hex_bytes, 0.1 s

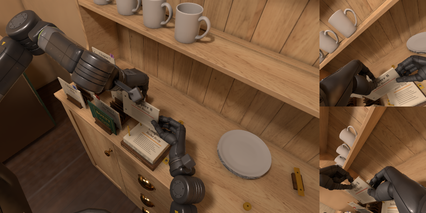R 7 520 384, -77 0 64, 64 -1 77, 1, tips 15 39 125, 21 55 126, 4 55 125, -13 53 123, -27 53 109. L -47 464 426, 6 99 8, -59 10 -80, 0, tips 15 -41 124, 16 -56 125, 6 -45 63, -10 -43 56, -22 -42 51. Base. Camera 726, 2 76 65, 100 -3 0

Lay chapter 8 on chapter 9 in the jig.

7F18027FA800800800FFF8008008008007F07FD7FE7F37FC8008008007FF7F18007F980380A800800800FFF8008158007FF7EE802800800800800800800800800800800800800
